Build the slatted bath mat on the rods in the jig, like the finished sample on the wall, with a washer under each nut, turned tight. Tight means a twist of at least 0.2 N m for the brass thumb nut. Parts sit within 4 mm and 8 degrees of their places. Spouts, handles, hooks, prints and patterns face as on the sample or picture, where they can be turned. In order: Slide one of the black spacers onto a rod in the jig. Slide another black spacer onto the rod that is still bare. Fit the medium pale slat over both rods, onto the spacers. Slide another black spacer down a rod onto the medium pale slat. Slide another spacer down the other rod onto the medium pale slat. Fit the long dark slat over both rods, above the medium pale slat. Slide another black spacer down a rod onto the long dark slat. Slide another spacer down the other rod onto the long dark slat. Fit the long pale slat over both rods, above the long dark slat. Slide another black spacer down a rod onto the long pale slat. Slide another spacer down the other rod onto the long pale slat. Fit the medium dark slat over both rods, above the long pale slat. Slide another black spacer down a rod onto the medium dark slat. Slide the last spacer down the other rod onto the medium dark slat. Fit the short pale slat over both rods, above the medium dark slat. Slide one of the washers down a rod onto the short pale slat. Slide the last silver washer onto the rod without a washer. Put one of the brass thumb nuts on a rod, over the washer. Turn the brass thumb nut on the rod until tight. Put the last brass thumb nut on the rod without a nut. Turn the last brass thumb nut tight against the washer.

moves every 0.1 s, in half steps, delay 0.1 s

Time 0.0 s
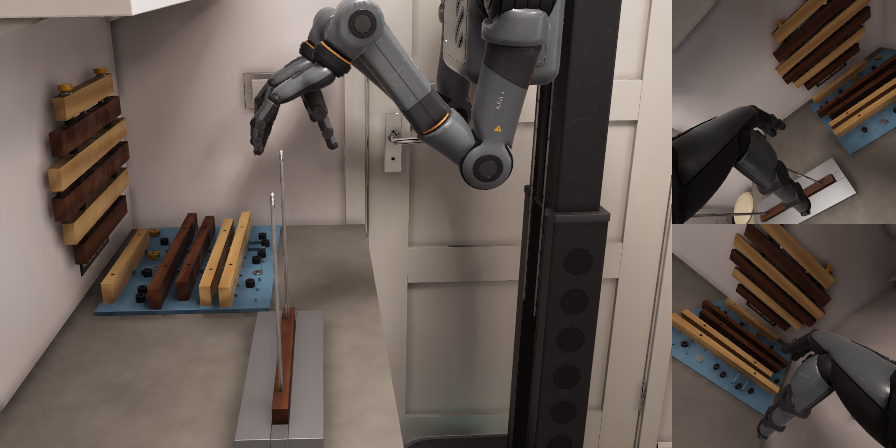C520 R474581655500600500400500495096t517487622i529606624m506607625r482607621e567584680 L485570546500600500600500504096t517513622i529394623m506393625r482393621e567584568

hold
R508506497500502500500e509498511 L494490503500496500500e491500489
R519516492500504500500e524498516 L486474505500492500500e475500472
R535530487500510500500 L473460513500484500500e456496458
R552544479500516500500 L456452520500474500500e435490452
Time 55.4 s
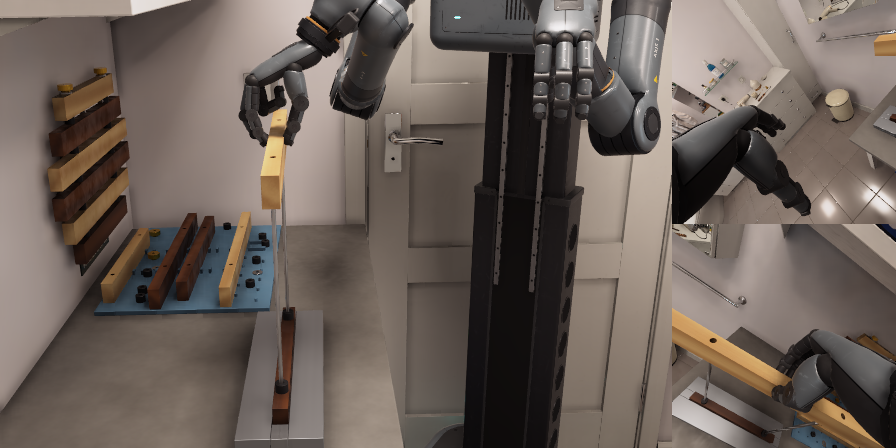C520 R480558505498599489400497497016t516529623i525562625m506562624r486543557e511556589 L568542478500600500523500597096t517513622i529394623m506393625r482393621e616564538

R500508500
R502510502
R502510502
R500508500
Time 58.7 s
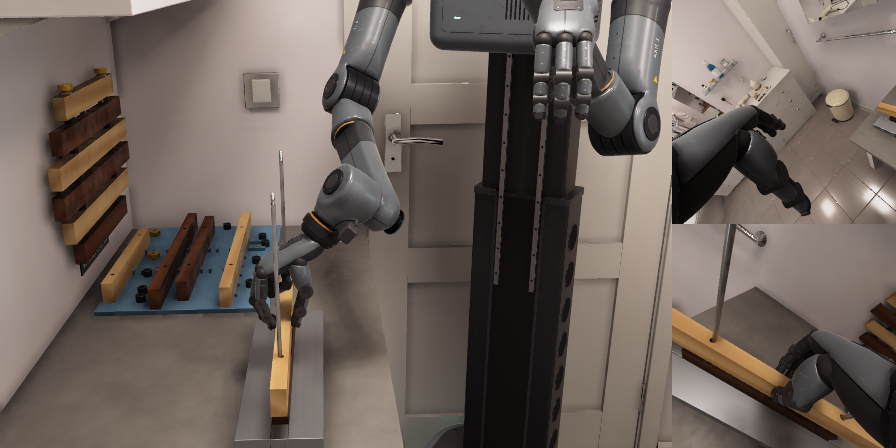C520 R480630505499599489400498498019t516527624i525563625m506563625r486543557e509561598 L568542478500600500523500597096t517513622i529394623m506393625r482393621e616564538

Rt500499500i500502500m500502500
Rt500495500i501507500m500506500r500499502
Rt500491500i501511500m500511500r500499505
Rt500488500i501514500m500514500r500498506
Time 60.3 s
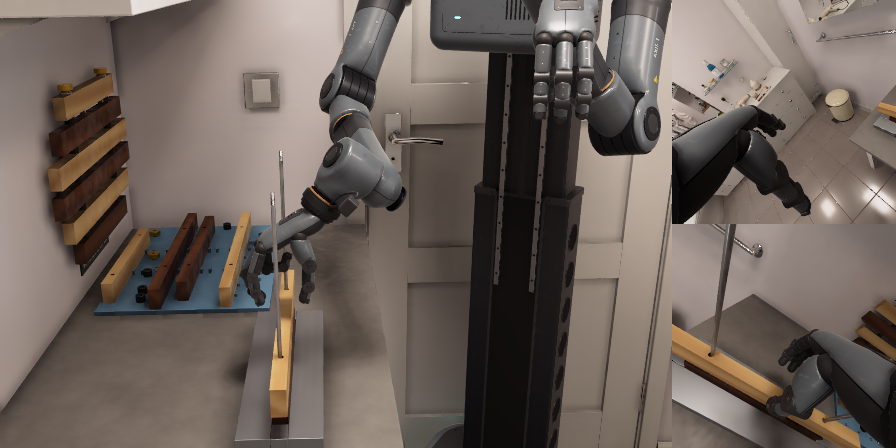C520 R480620505498599489400498498050t517513624i527580625m506580625r487540566e507561601 L568542478500600500523500597096t517513622i529394623m506393625r482393621e616564538

hold
R500500500
hold
Ri500501500
Rt500496500i501506501m500492496
Rt500487500i502515501m500475483
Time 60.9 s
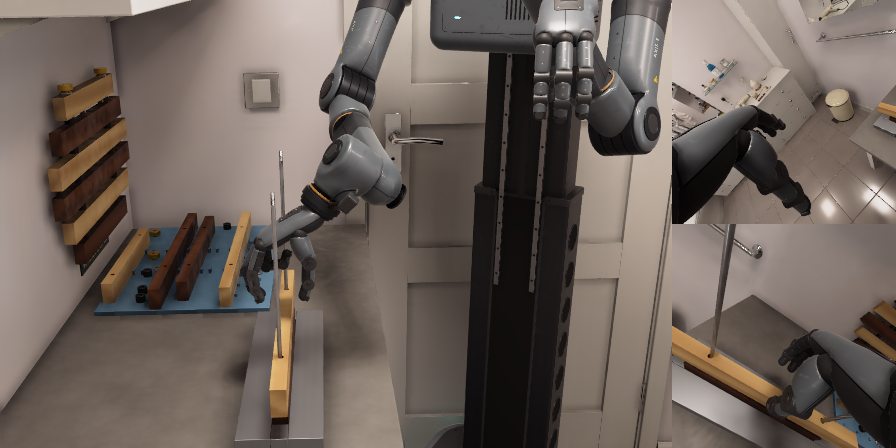C520 R480619505498599489400498498050t517513624i527580625m506580624r487540566e507561601 L568542478500600500523500597096t517513622i529394623m506393625r482393621e616564538

Rt500479499i502518500m500467465
Rt500480498i501516498m500476459
Rt500486498i501511498m500489470
hold
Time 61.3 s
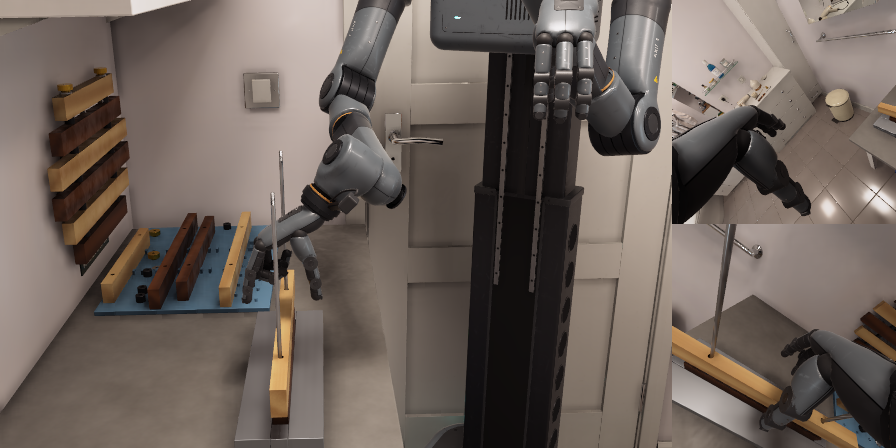C520 R480619505498599489400498498065t517492623i529601625m506545584r487540566e507561601 L568542478500600500523500597096t517513622i529394623m506393625r482393621e616564538

Rm500499495
hold
hold
R490486499500502500500t500511502i499495501
R476468498500506500500i499490501
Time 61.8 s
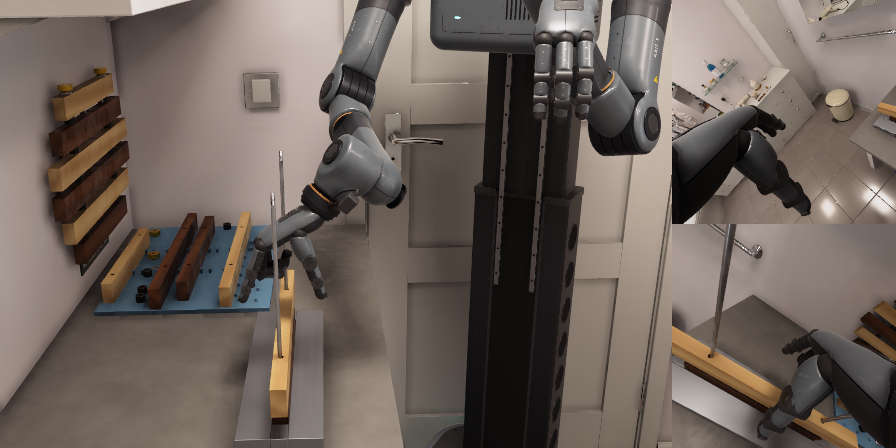C520 R480619505498599489400498498071t517487622i529605624m506544575r487540566e507561601 L568542478500600500523500597096t517513622i529394623m506393625r482393621e616564538

R460446502500512500500t500512501i499489501
R446430507502516500500t500512500i499488500e473484492
R440424522502520500500t500511500i499489500e470484499
R437424536502524500500t500511500i499489500e472488507
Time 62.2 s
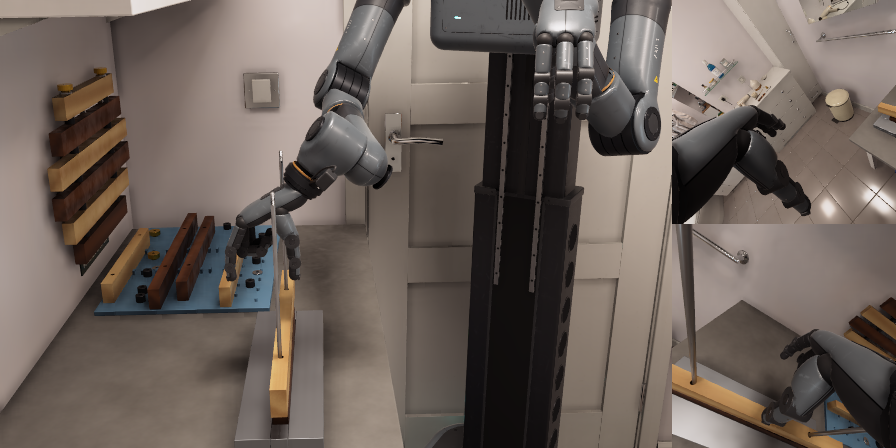C520 R472608505498599490400498506049t517502624i528592625m506544575r487540566e503559600 L568542478500600500523500597096t517513622i529394623m506393625r482393621e616564538

R441434554502528498500t500513500i499489500e477494516
R442444570502530498500t500511500i499489500e480498524
R447456581504530500500t500508500i499488500e483502536
R454466589504530500500t500507500i500494500e486506541
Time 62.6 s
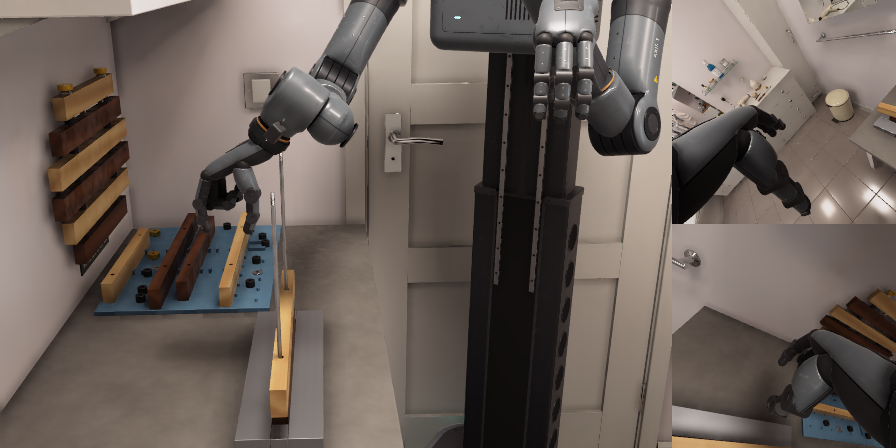C520 R458593517497600491404499526027t517517624i526577625m506544575r487540566e498557604 L568542478500600500523500597096t517513622i529394623m506393625r482393621e616564538

R459476596504530500500t500496500
R463486600504528498500t500504499i499491498m500500499r500500499
R469496603504528498500t500501500i500498500r500500501
R475504605504528500500t500504499i500497499r500501500
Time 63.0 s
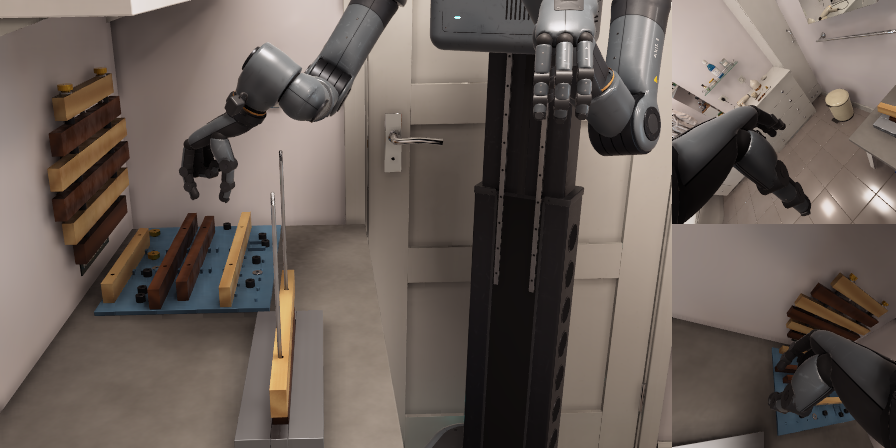C520 R449587537496600494412500547020t517519624i526569625m506544575r487540566e496559614 L568542478500600500523500597096t517513622i529394623m506393625r482393621e616564538

R481514604502528500500t500509498i499494498m500500498r500501498e525520554
R487526604502530500500t500501500i500502500m500500501r500500501e550530544
R495536603504532500500m500500501r500499501e561530535
R501542598506532497500e555524533
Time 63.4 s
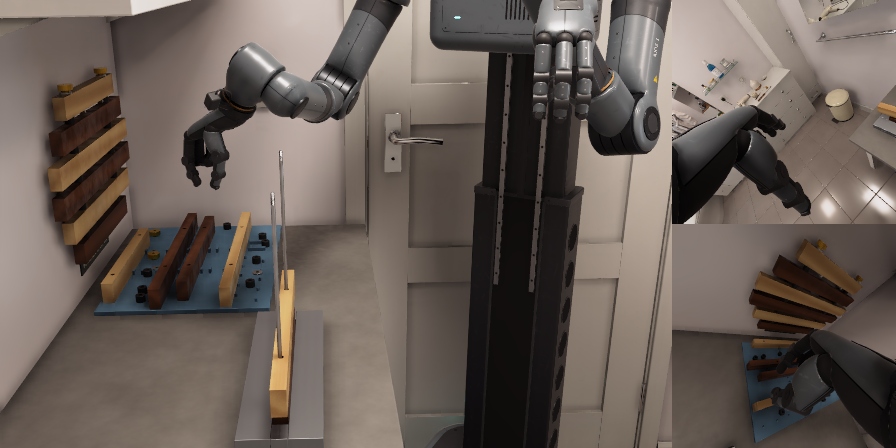C520 R444590561496600495424500565010t517527622i525564623m506544574r487541566e502564626 L568542478500600500523500597096t517513622i529394623m506393625r482393621e616564538

R507550594504532498500
R510556591504530500500
R514560589504528500500
R518564585504528498500
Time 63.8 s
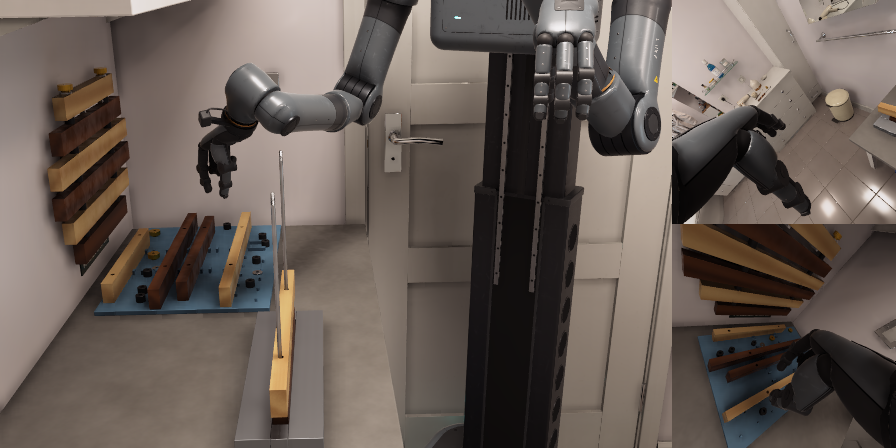C520 R445600582496600498442499581016t517523623i526569625m506544575r487540567e513568635 L568542478500600500523500597096t517513622i529394623m506393625r482393621e616564538

R519566581502526500500
R521568578502524500500e538500539
R523570578502522500500e534498537
R523570580502520500500e535498533
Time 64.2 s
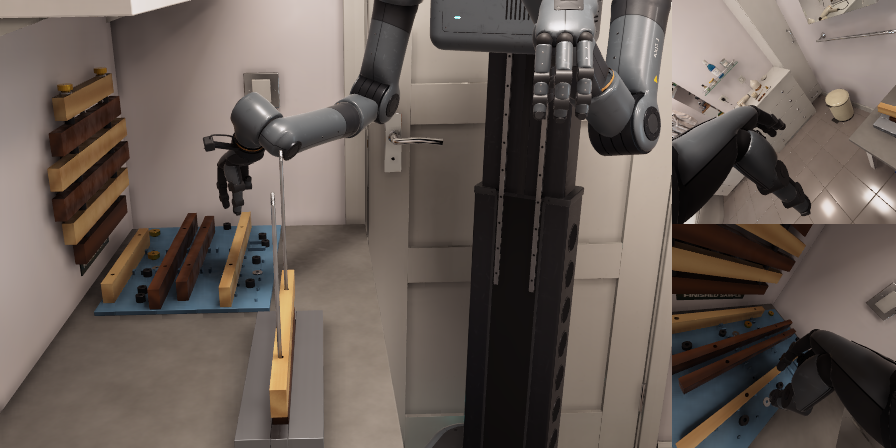C520 R450615600497600500459499591016t517523623i526569625m506544575r487540567e522569643 L568542478500600500523500597096t517513622i529394623m506393625r482393621e616564538

R523570578502520498500e533498527
R521572574502518498500
R518574563502514500500
R512574547502510500500
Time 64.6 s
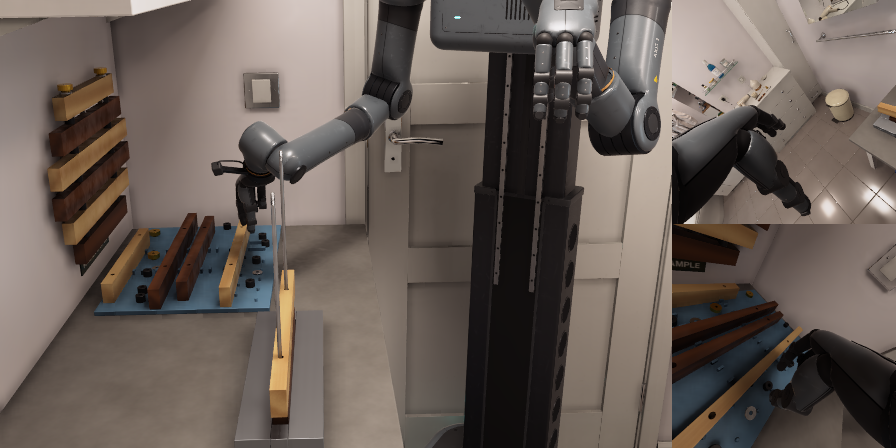C520 R454631617499600502473498596016t517523623i526569625m506544575r487540567e530569650 L568542478500600500523500597096t517513622i529394623m506393625r482393621e616564538

R506556526
R503536510
R502518502
R500508498
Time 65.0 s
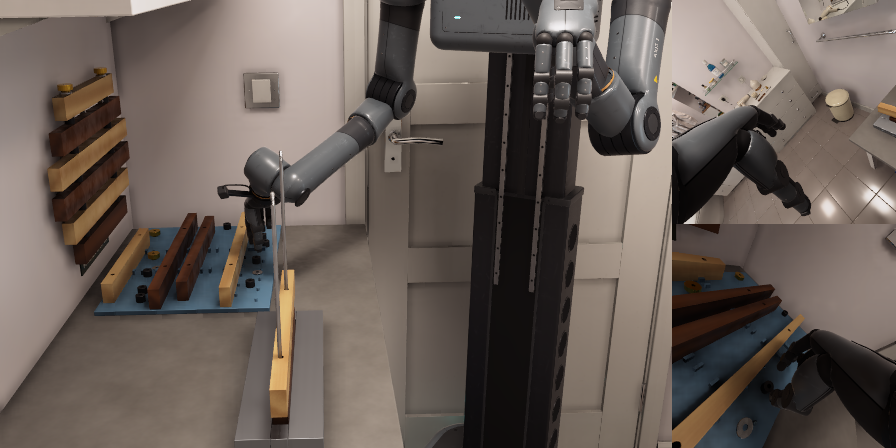C520 R456644624499600503478497598016t517523623i526569625m506544575r487540567e531569650 L568542478500600500523500597096t517513622i529394623m506393625r482393621e616564538

hold
hold
R500498500
hold
R500502502
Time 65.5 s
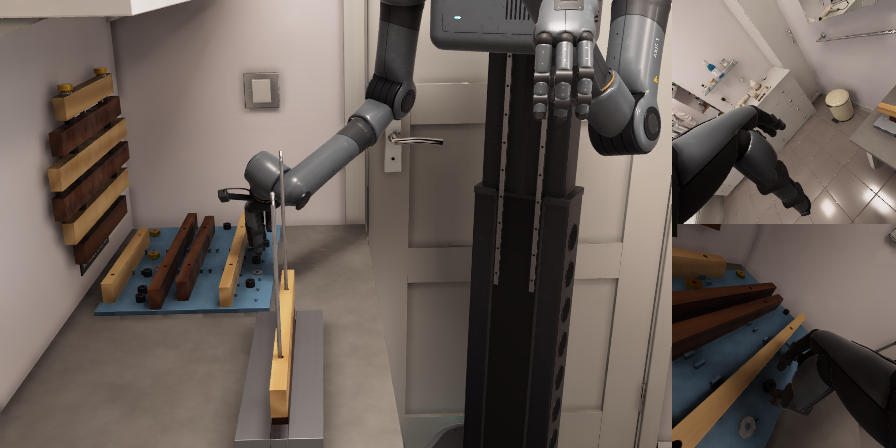C520 R456645624499600503478497597016t517523623i526569625m506544575r487540567e531569649 L568542478500600500523500597096t517513622i529394623m506393625r482393621e616564538

R502514502
R502524500
R502528500
R502526500
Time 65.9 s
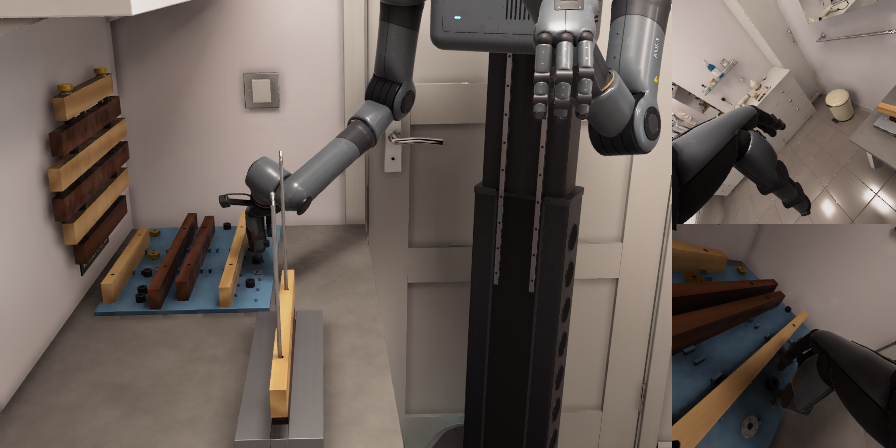C520 R456648624499600503478497597016t517523623i526569625m506544575r487540567e530569648 L568542478500600500523500597096t517513622i529394623m506393625r482393621e616564538

R500514500
R500504500
hold
Rt500505500i500496500
hold
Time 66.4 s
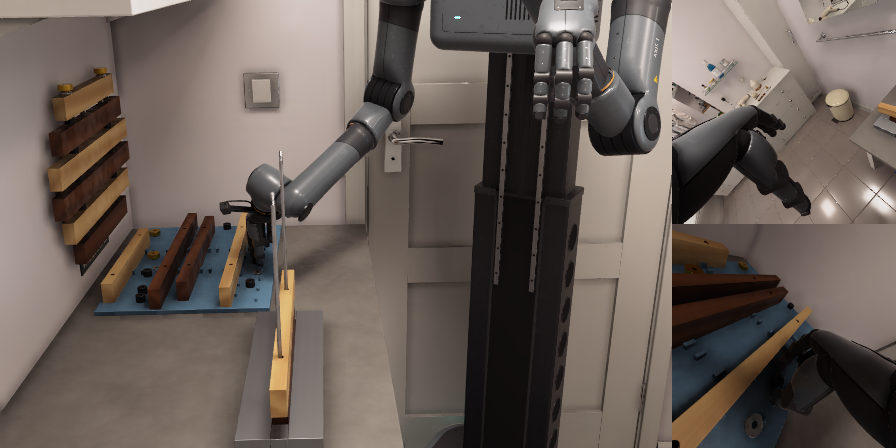C520 R456651624499600503478497597016t517523623i526569625m506544575r487540567e530569647 L568542478500600500523500597096t517513622i529394623m506393625r482393621e616564538

Rt500505500
Rt500504500i500496500
Rt500504500
Rt500504500i500496500
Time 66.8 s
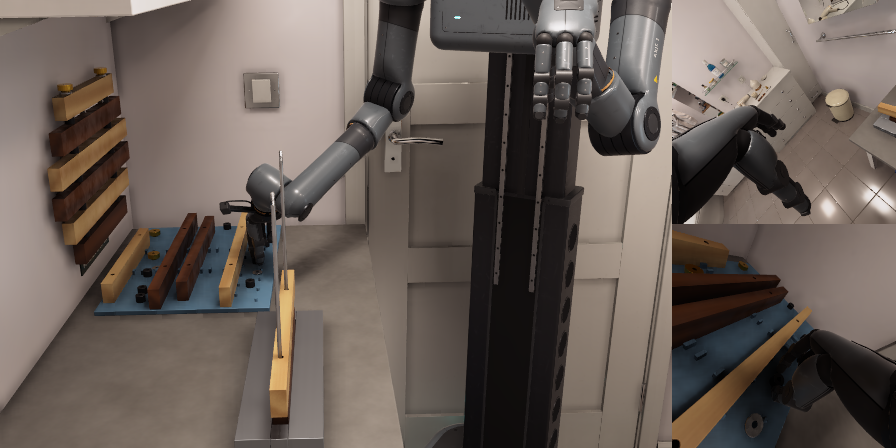C520 R456651624499600503478497597007t517530623i525564625m506544575r487540567e530569647 L568542478500600500523500597096t517513622i529394623m506393625r482393621e616564538

Rt500504500i500496500
Rt500501500i500499500
Rt500504499i499496499m500500498r500501498
Ri500496498m500500497r500500497
Rt501506498i500494498m500500497r500500497
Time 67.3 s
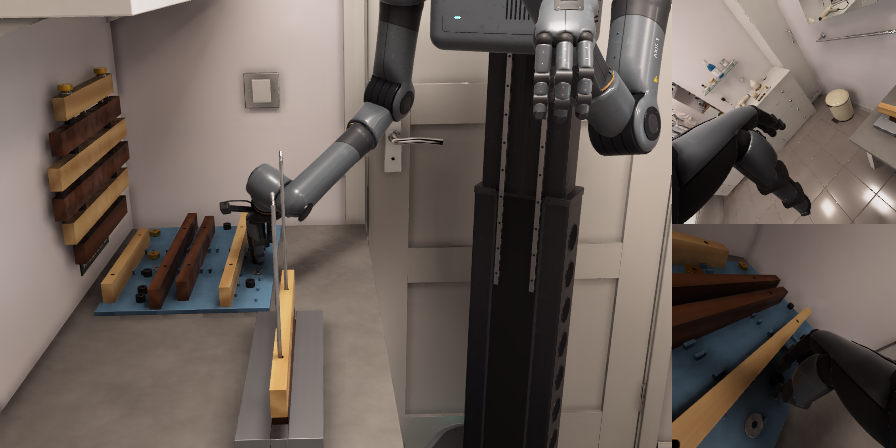C520 R456651624499600503478497597005t517532624i525562625m506544574r487540566e530569647 L568542478500600500523500597096t517513622i529394623m506393625r482393621e616564538

Rm500500497r500500497
Rm500500497r500500497
Rt501505499m500500497r500500497
hold
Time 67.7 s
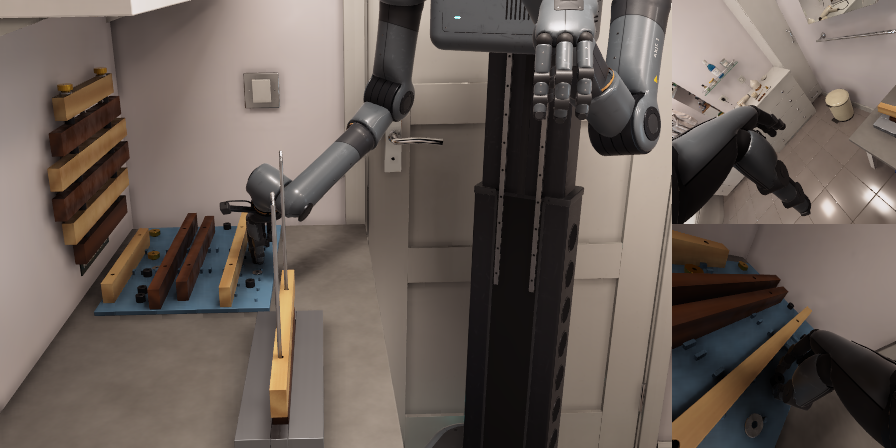C520 R456651624499600503478497597004t517532623i525562625m506544570r487540562e530569647 L568542478500600500523500597096t517513622i529394623m506393625r482393621e616564538

R500490500m500500498r500501498
R500472500e503496514
R499450490500498500500e504496518
R496430474500494500500
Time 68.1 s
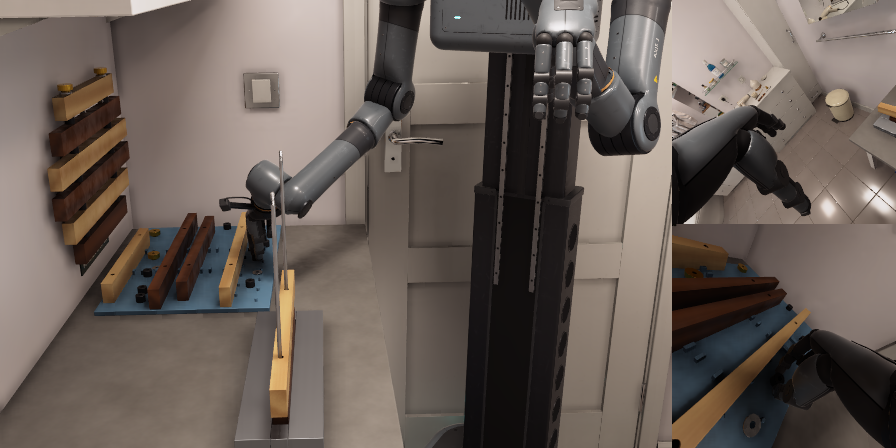C520 R456648624499600503478497597004t517532623i525561624m506544568r487541560e530569649 L568542478500600500523500597096t517513622i529394623m506393625r482393621e616564538

R494424452500486500500
R491430426500478500500
R488436411500472500500
R486440409500468500500e468500481
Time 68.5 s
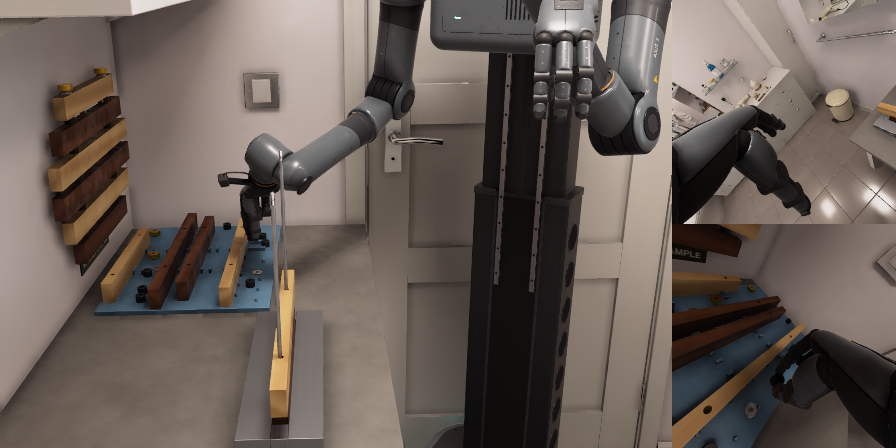C520 R455633614498600502468498595004t517532623i525561624m506544567r487541559e530569649 L568542478500600499523500597096t517513622i529394623m506393625r482393621e616564538

R488442409500466500500e464500479
R488440411500464500500e464500475
R488442413500462500500e464498475
R488444415500462500500e463496473
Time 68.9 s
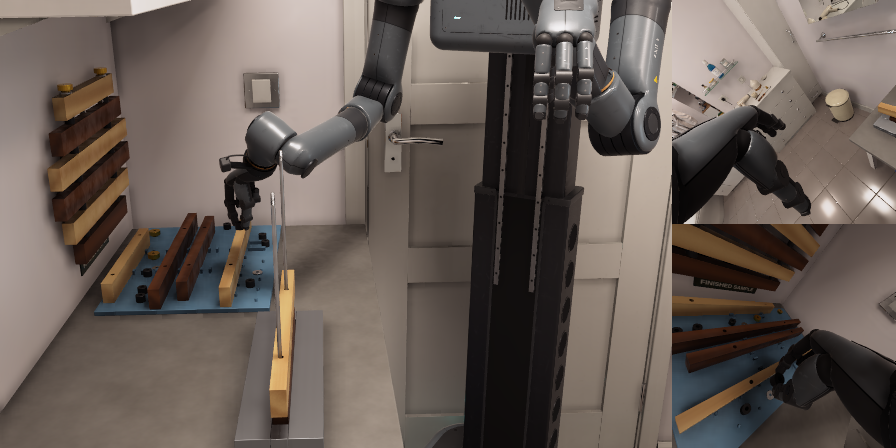C520 R453619594498600502444497583004t517532623i525561624m506544567r487541559e522569644 L568542478500600500523500597096t517513622i529394623m506393625r482393621e616564538

R491446419500464500500e464496475
R493450424500464500500
R495454428500462500500
R496456432500462500500
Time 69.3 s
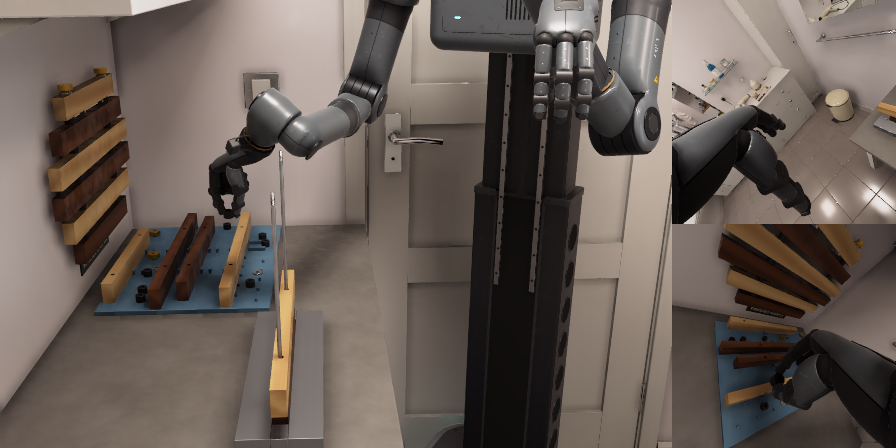C520 R451607576497600502423496564004t517532623i525561624m506544567r487541559e514568638 L568542478500600500523500597096t517513622i529394623m506393625r482393621e616564538

R498458436498462500500
R498462440498462500500
R502460434500464500500
R507452419500468498500
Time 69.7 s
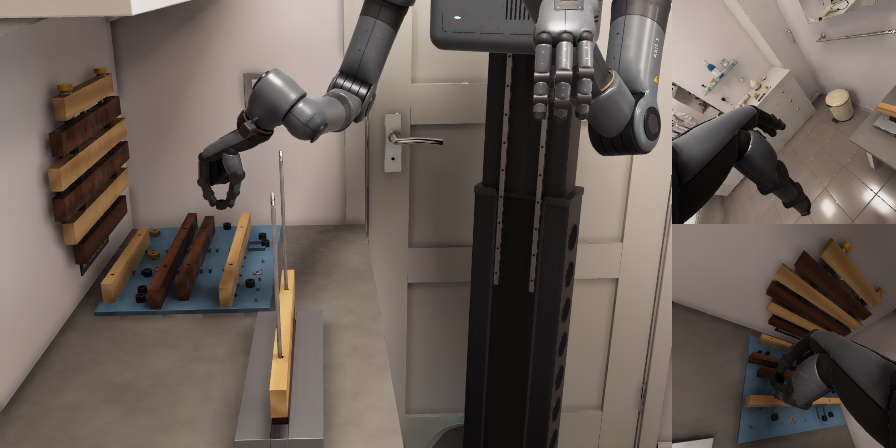C520 R450598561496600501408496539004t517532623i525561624m506544567r487541559e508567634 L568542478500600500523500597096t517513622i529394623m506393625r482393621e616564538

R510448409500468500500e465484449
R517452406500466500500
R524454409498464500500
R532458413498464498500
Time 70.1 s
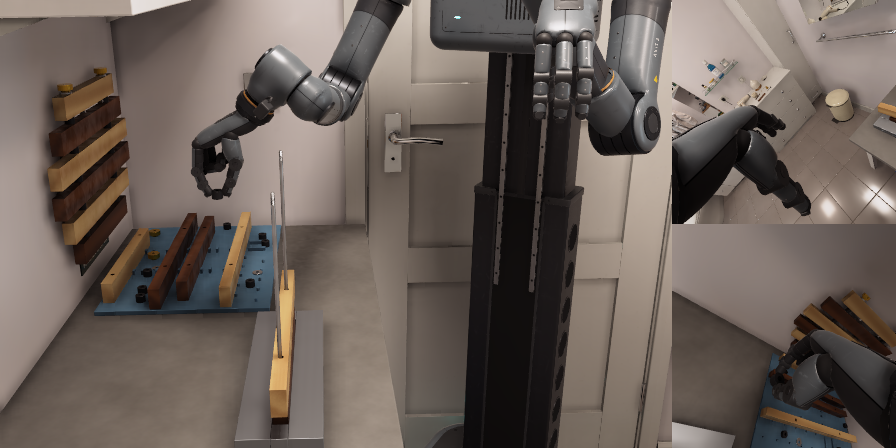C520 R452588542496600501401496514004t517532623i525561624m506544567r487541559e501563623 L568542478500600500523500597096t517513622i529394623m506393625r482393621e616564538

R536460412500464500500
R536460412500464500500
R536462414498462500500
R538464416498462500500e486478453
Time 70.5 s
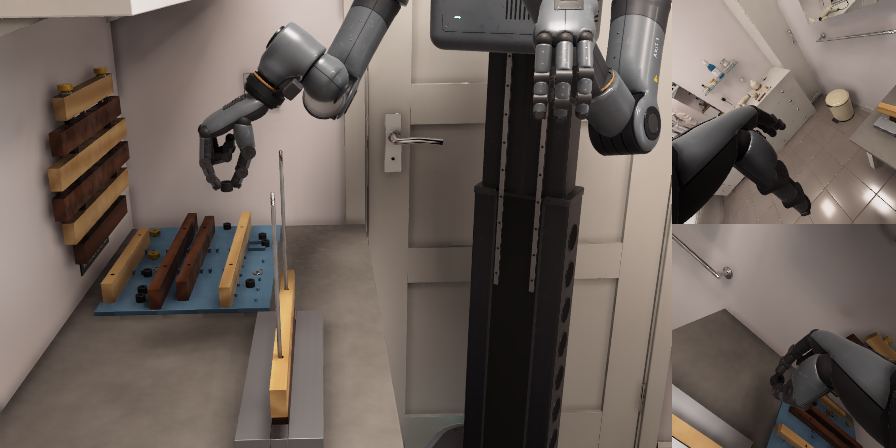C520 R460578522496600500401496486004t517532623i525561624m506544567r487541559e498560611 L568542478500600499523500597096t517513622i529394623m506393625r482393621e616564538

R538464416500464498500e485474449
R538462414500464498500
R542460410498464500500
R544460408498466500500
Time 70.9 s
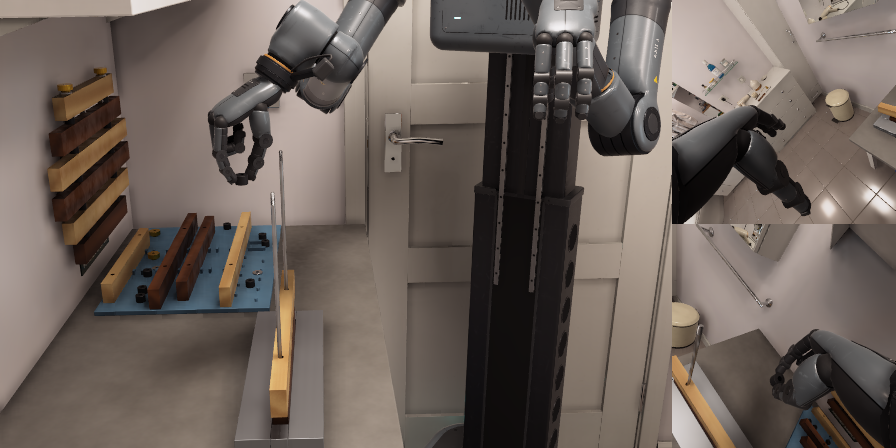C520 R468570503496600500409497459004t517532623i525561624m506544567r487541559e496554599 L568542478500600499523500597096t517513622i529394623m506393625r482393621e616564538

R544462410498468500500
R542466414498470500500
R532482431498478498500
R518504460498488498500
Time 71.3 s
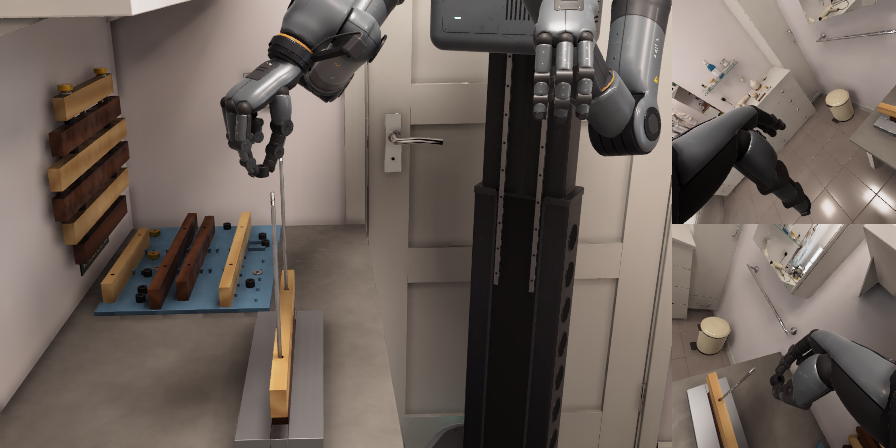C520 R478562483496600498422496437004t517532623i525561624m506544567r487541559e497546585 L568542478500600499523500597096t517513622i529394623m506393625r482393621e616564538

R508516483
R504512496
R500502498
Rt502505499
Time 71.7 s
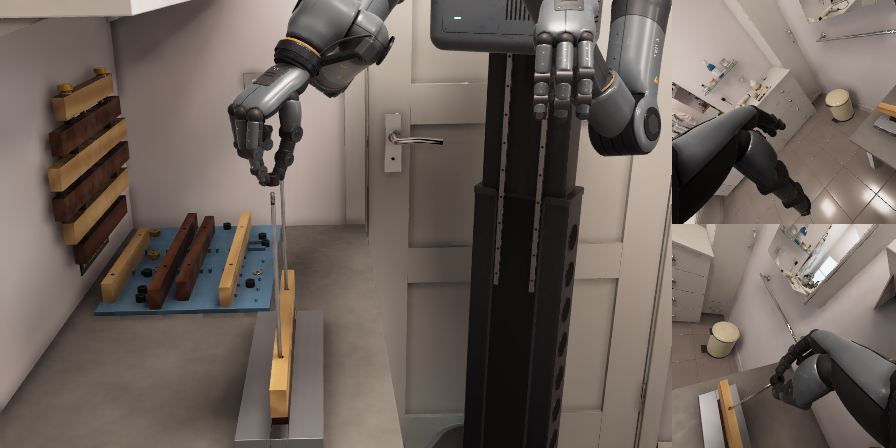C520 R481564477497600498426496433004t517532623i525561624m506544567r487541559e499544582 L568542478500600500523500597096t517513622i529394623m506393625r482393621e616564538

hold
hold
R500508502
R500516504500500502500
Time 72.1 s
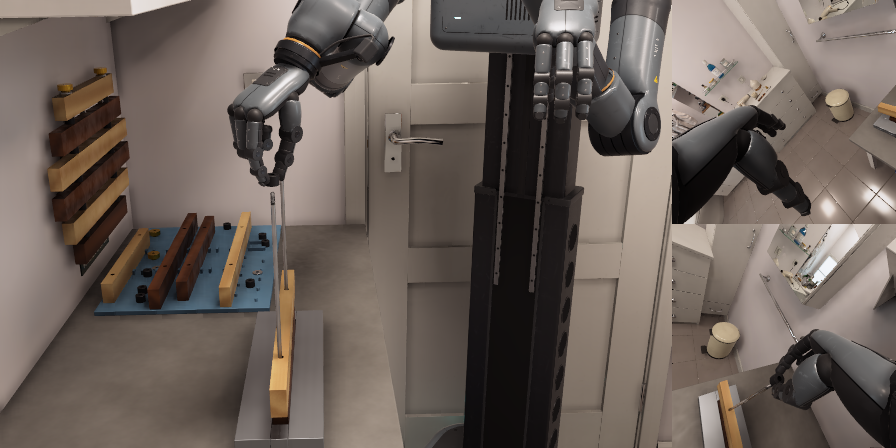C520 R481564477497600497425496433004t517532623i525561624m506544567r487541559e499544581 L568542478500600500523500597096t517513622i529394623m506393625r482393621e616564538

R500518502
R500514500
R500508500
hold
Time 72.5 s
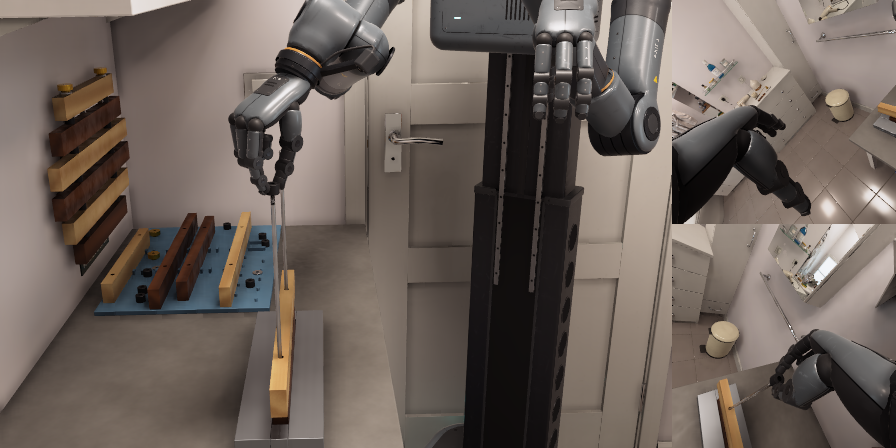C520 R481567477496600497425495433004t517532623i525561624m506544567r487541559e499545582 L568542478500600500523500597096t517513622i529394623m506393625r482393621e616564538

hold
hold
R500516502498500496500
R500530502495500492500
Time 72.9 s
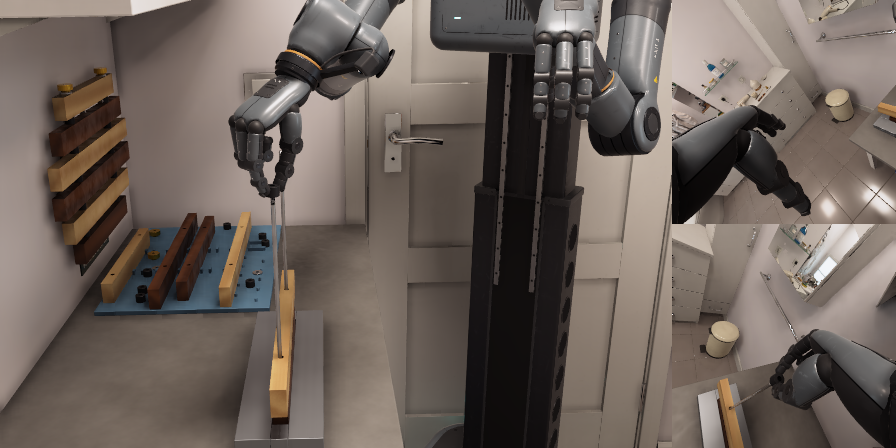C520 R481568477496600497426495433004t517532623i525561624m506544567r487541559e499545583 L568542478500600500523500597096t517513622i529394623m506393625r482393621e616564538

R498532502491500485500
R494530503484500475500e497520528
R492528505479500472500e495522535
R494526505477500472500
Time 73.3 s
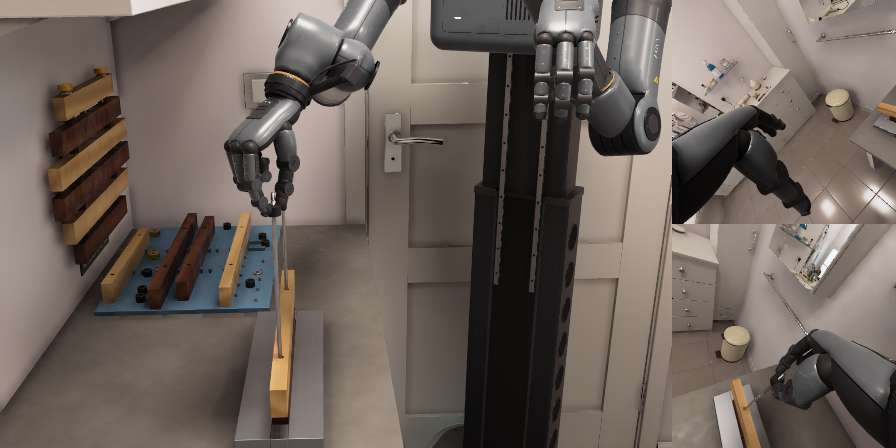C520 R480575477511599488425500434004t517532624i525561624m506544567r487541559e499549587 L568542478500600500523500597096t517513622i529394623m506393625r482393621e616564538

R496528504479500472500
R496536502482500474500
R498564500488500483500
R500592500
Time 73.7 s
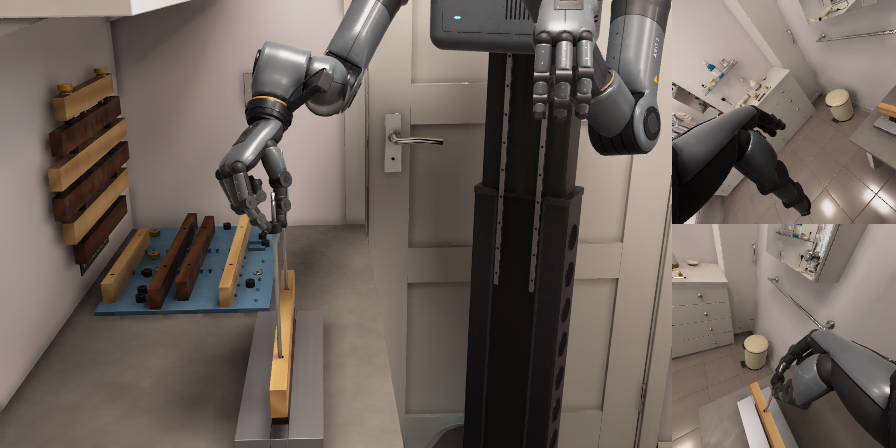C520 R480582478530592474426505433004t517532624i525561624m506544567r487541559e500554594 L568542478500600500523500597096t517513622i529394623m506393625r482393621e616564538

R502604500
R500604500
R500602500e506502497
R502600500e497496492
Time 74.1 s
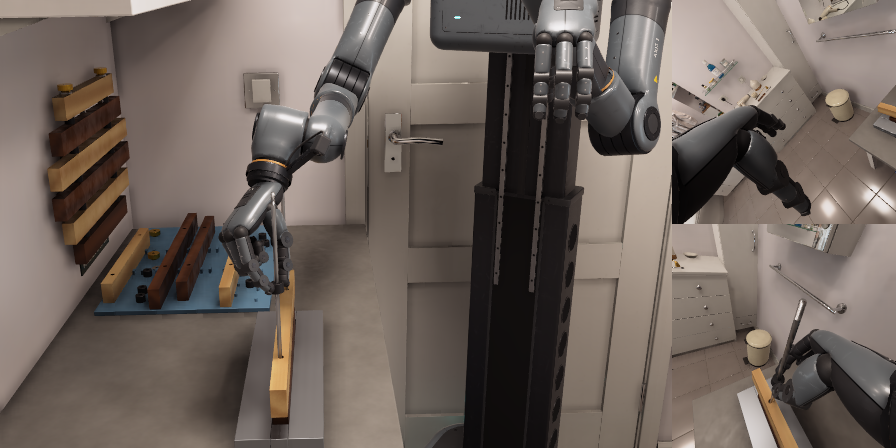C520 R480605478531591474426506433004t517532624i525561624m506544567r487541559e504557595 L568542478500600500523500597096t517513622i529394623m506393625r482393621e616564538

R500590500e501492486
R500574498t501504499i500496499e502488482
R500552500t500501500i500499500e504490482
R500532500t500499500i500501500e507494487
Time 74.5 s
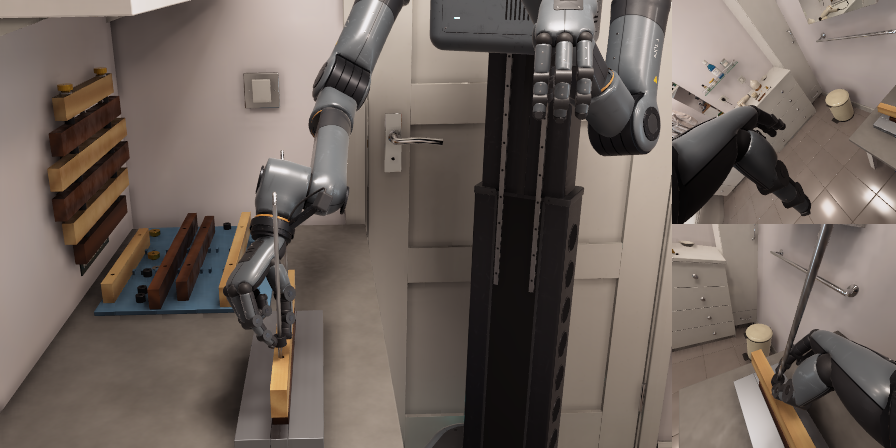C520 R480624477531591474426506433004t517532624i525561625m506544567r487541559e504555592 L568542478500600500523500597096t517513622i529394623m506393625r482393621e616564538

R502516500t500499500i500501500
R500504500t500498500i500502500
Rt500497500i500502500
Rt500493500i500506500m500500501r500500501
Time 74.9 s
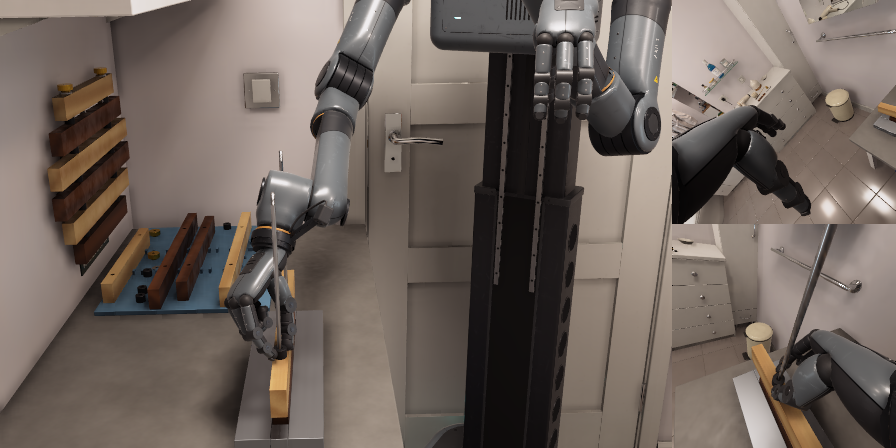C520 R480627477531591473426506433007t517530624i525563625m506544567r487541559e505554590 L568542478500600500523500597096t517513622i529394623m506393625r482393621e616564538

Rm500500504r500499504
Rm500500506r500499505
Rm500500505r500499505
R498490502m500500503
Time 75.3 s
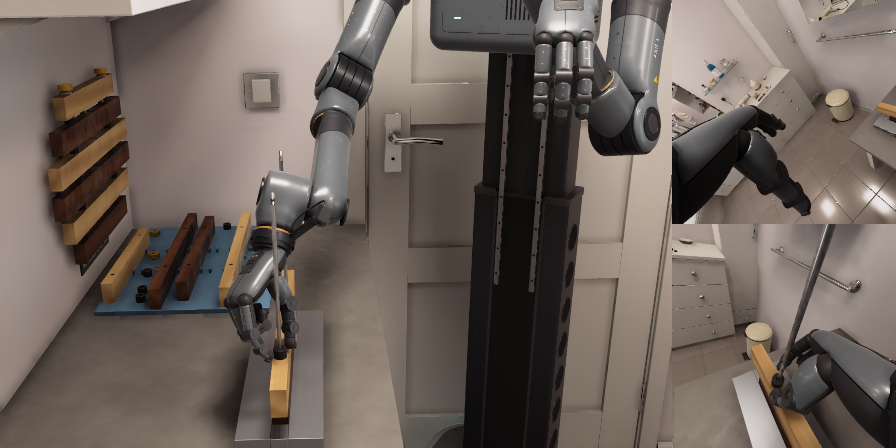C520 R480627477531591473426506433016t517524624i526569625m506544572r487540564e505554590 L568542478500600500523500597096t517513622i529394623m506393625r482393621e616564538

R493474507498500500500m500500502r500500502
R485450515500504500500
R484426528502508500500
R487408533504514500500
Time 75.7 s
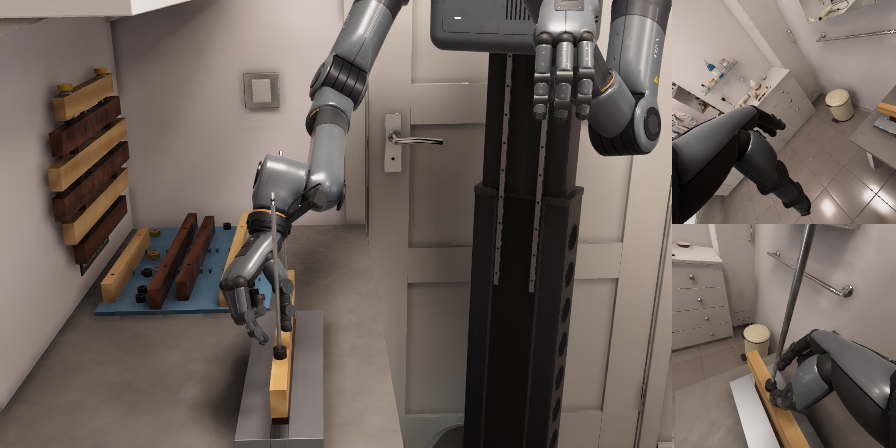C520 R478618480530591473424506435016t517523624i526569625m506544575r487540566e503556594 L568542478500600500523500597096t517513622i529394623m506393625r482393621e616564538

R490400539508518497500
R492398541508522497500e479502532
R492400541508524497500
R486408549510526497500
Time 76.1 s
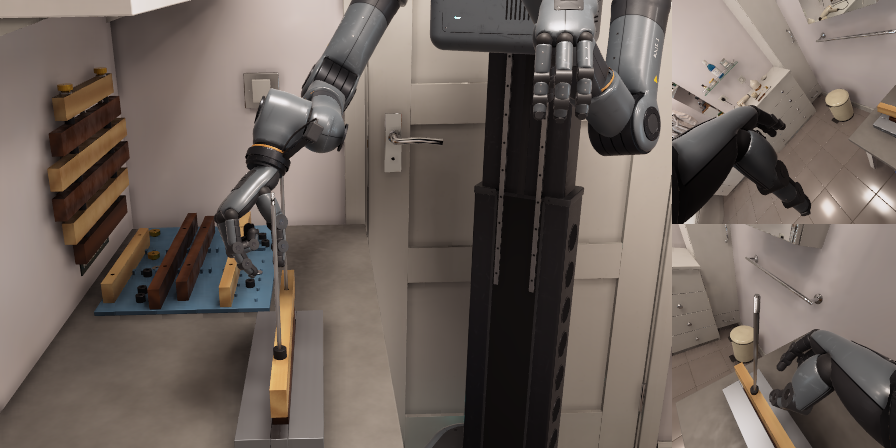C520 R476597489527592472416509447016t517523624i526569625m506544575r487540566e498558604 L568542478500600500523500597096t517513622i529394623m506393625r482393621e616564538

R478420564512528497500
R471440579514530497500
R468466585514532495500
R468488585512534495500
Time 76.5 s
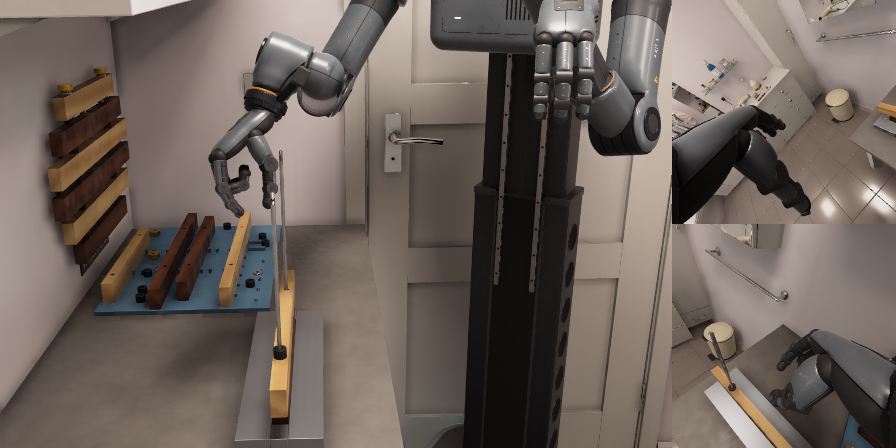C520 R471581504524594474406515468016t517523624i526569625m506544575r487540566e496558610 L568542478500600500523500597096t517513622i529394623m506393625r482393621e616564538

R469504579514534497500e501506534
R469516577514534497500e501506530
R465524578514536497500e505508532
R463532582514536495500
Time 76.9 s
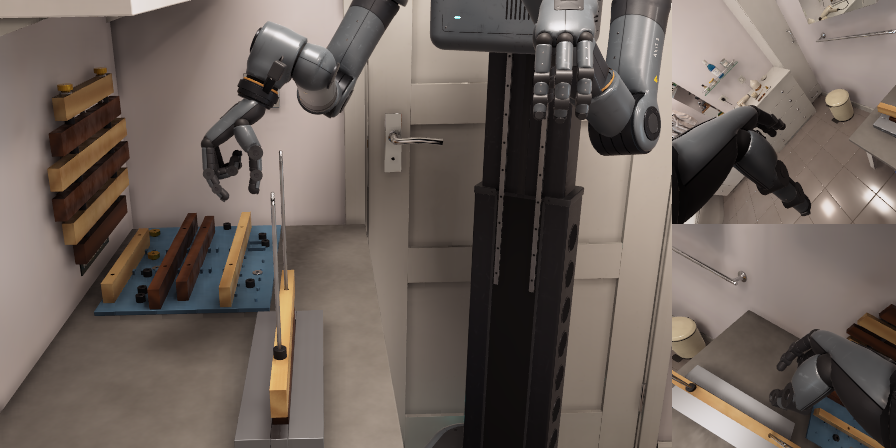C520 R463583522520595477402519495016t517523624i526569625m506544575r487540566e497560618 L568542478500600500523500597096t517513622i529394623m506393625r482393621e616564538

R462536586514536495500
R462544590514536497500
R462548590514534497500
R460548588514534497500
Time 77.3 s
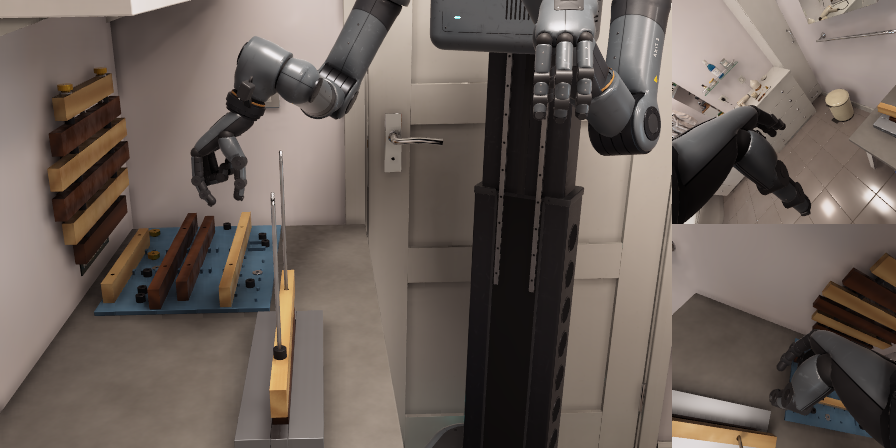C520 R454591541517597481405521524016t517523624i526569625m506544575r487540566e499563626 L568542478500600500523500597096t517513622i529394623m506393625r482393621e616564538

R460548588512534497500e507502535
R464548590512534497500e505502536
R466548591514534497500
R466546593514534497500
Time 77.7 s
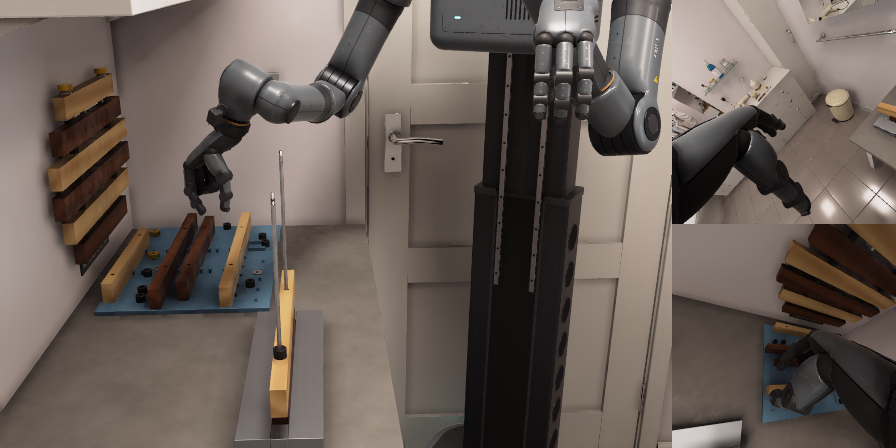C520 R446602561515598485416521549016t517523624i526569625m506544575r487540566e502564634 L568542478500600500523500597096t517513622i529394623m506393625r482393621e616564538

R470544593514534497500
R475542595514536497500
R479542594512536499500
R481540596512534499500
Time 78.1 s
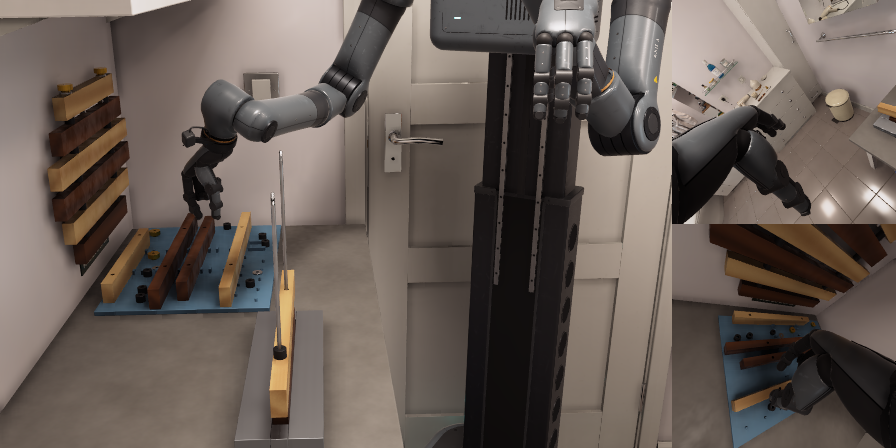C520 R439612582515598491433517572016t517523624i526569625m506544575r487540566e504564639 L568542478500600500523500597096t517513622i529394623m506393625r482393621e616564538

R485538598512532497500e507496528
R489538601512530497500e505494530
R491536603512530497500
R495534603512530497500
